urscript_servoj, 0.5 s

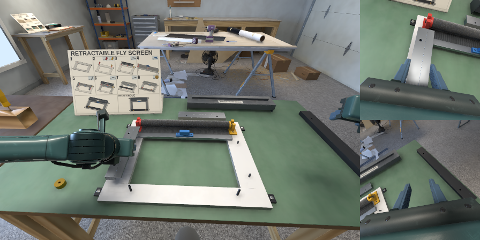R joints 34 84 -19 130 -129 83 64, 456 -420 201, 69 -32 -65, -42 -91 1, 44. L joints 87 58 -102 132 -144 74 86, 464 200 56, 67 1 -74, 0 -100 -1, 45. Torso joints 365. Base. Head 2 38. Camera 116 3 446, 79 3 -61, 4 -100 0
servoj([0.5857, 1.4719, -0.3292, 2.2633, -2.2543, 1.4548, 1.1182]) # right
rq_move(153) # right
servoj([1.5139, 1.0037, -1.7834, 2.3049, -2.5176, 1.2831, 1.4966]) # left
rq_move(151) # left
set_torso([0.365])
set_base([0.000, 0.000, 0.0000])
set_head([0.0404, 0.6579])

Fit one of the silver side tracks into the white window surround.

servoj([0.5850, 1.4731, -0.3290, 2.2633, -2.2536, 1.4529, 1.1186]) # right
servoj([1.4851, 0.9703, -1.7885, 2.2826, -2.5505, 1.2846, 1.5198]) # left
rq_move(174) # left
set_base([0.000, 0.000, 0.0003])
